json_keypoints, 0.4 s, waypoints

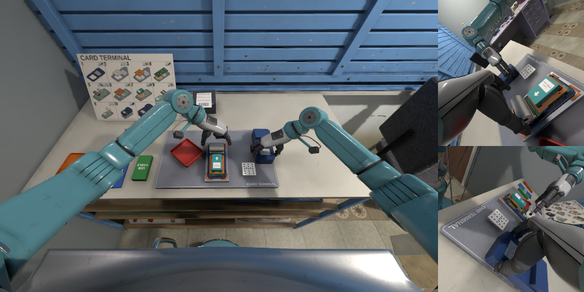R 474 -190 48, 4 1 -100, 1 100 1, 68, tips 16 6 125, 21 89 125, 4 89 125. L 487 9 106, 4 -2 -100, 0 100 -2, 61, tips 15 5 125, 15 -98 126, 6 -44 74. Base. Head 0 54. Camera 120 0 599, 58 0 -81, 0 -100 0
{"right": {"points": [468.8, -190.3, 167.4, 473.6, -233.5, 47.2, 474.2, -145.6, 47.8], "thumb": [16.0, 6.3, 124.5], "index": [20.8, 88.9, 125.5], "middle": [3.9, 89.5, 125.4]}, "left": {"points": [481.6, 11.4, 226.2, 486.8, 49.5, 105.5, 487.1, -31.4, 107.2], "thumb": [14.8, 5.3, 124.8], "index": [15.1, -97.6, 125.9], "middle": [6.3, -43.7, 74.2]}, "base": [0.0, 0.0, 0.000], "head": [0.001, 0.949]}

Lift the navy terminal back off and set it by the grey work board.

{"right": {"points": [468.3, -189.5, 166.5, 473.6, -225.1, 46.4, 474.3, -152.4, 46.9], "thumb": [17.0, 37.3, 120.5], "index": [20.3, 68.7, 124.4], "middle": [4.1, 77.7, 124.3]}, "left": {"points": [494.9, 11.2, 226.3, 494.5, 49.4, 105.5, 495.5, -31.7, 107.1], "thumb": [14.8, 5.2, 124.8], "middle": [6.3, -43.8, 73.6]}, "base": [-0.2, 0.0, 0.000]}
